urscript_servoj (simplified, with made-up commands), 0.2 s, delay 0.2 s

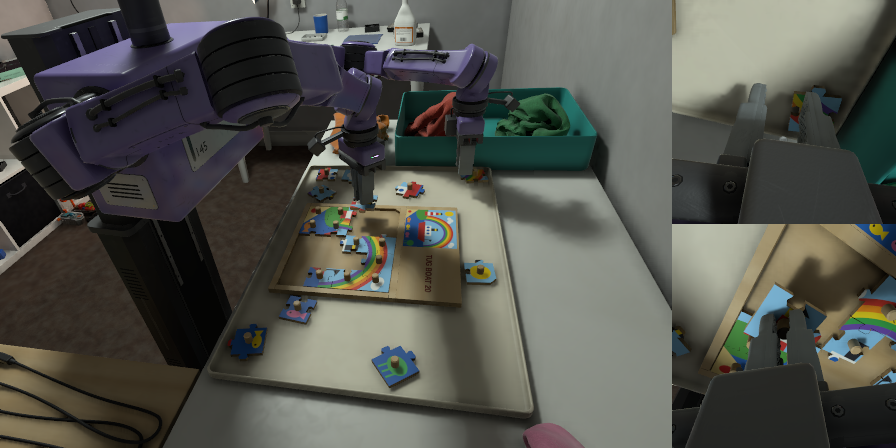R joints 111 -1 66 98 -49 -77 65, 368 93 68, -1 -1 -100, 73 -68 0, 11. L joints 65 46 116 88 -66 -119 -91, 557 259 60, 0 -1 -100, -20 98 -1, 30. Torso joints 662. Base. Camera 575 -615 534, -29 76 -58, 95 29 -10
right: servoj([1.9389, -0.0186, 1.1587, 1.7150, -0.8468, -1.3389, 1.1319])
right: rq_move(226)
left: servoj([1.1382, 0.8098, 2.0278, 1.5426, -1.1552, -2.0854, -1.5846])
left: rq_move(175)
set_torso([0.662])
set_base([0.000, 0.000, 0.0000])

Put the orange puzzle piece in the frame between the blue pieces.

right: servoj([1.9042, -0.0460, 1.1514, 1.6978, -0.8828, -1.3208, 1.1001])
right: rq_move(236)
left: servoj([1.1249, 0.7897, 2.0577, 1.3906, -1.2219, -2.0481, -1.7361])
set_base([0.000, 0.000, -0.0002])
